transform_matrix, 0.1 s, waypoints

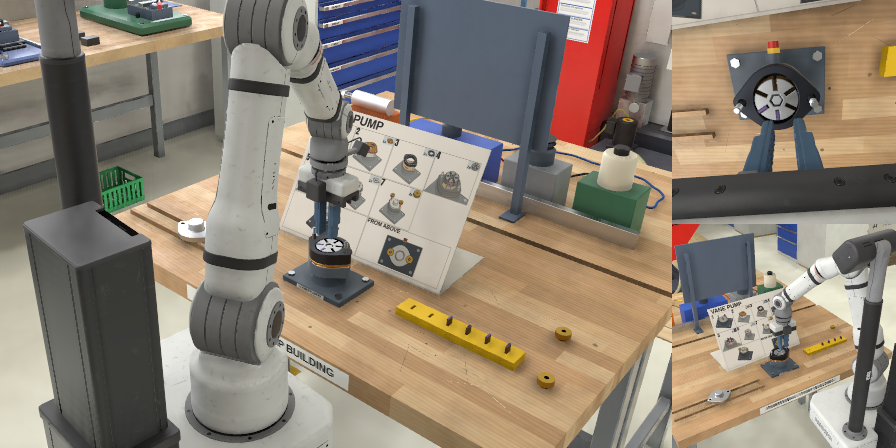R 421 195 983, 1 0 -100, 11 -99 0, 19. Base. Camera -474 -720 1675, 63 62 -47, 72 -70 3
matrix: 0.994 0.108 0.008 0.421 0.108 -0.994 0.003 0.195 0.008 -0.002 -1.000 0.983; gripper: 0.019
base: 0.000 0.000 0.000

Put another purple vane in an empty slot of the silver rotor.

matrix: 0.995 0.100 0.000 0.427 0.100 -0.995 -0.002 0.180 0.000 0.002 -1.000 1.008
